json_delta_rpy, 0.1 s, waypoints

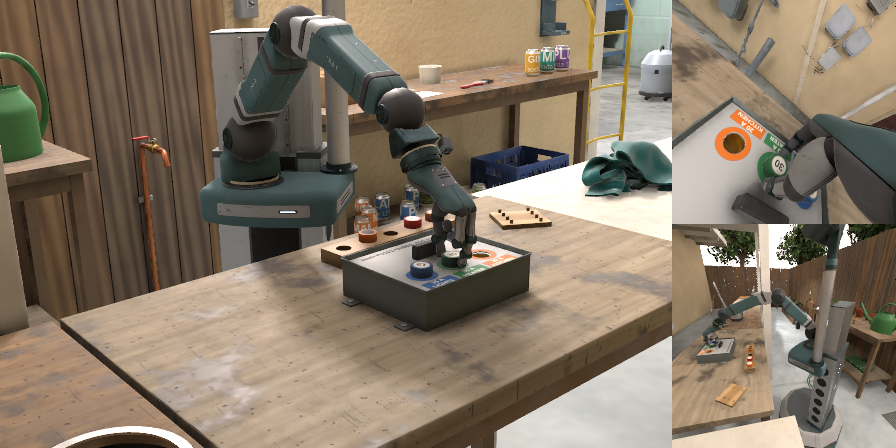R 567 484 77, 1 -1 -100, 72 69 0, 23, tips 16 20 125, 15 71 126, 7 44 70. Base. Camera 1771 571 511, -93 -21 -30, -21 98 -3

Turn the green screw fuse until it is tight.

{"arm": {"position": {"x": 0.4, "y": 0.3, "z": 0.5}, "rotation": {"roll": 0.1, "pitch": 0.0, "yaw": 0.2}, "grip": 0.14, "thumb": {"thumb_x": -19.3, "thumb_y": 7.4, "thumb_z": 0.1}, "index": {"index_x": 18.5, "index_y": -7.1, "index_z": -0.4}, "middle": {"middle_x": 0.0, "middle_y": 0.0, "middle_z": -0.9}}}
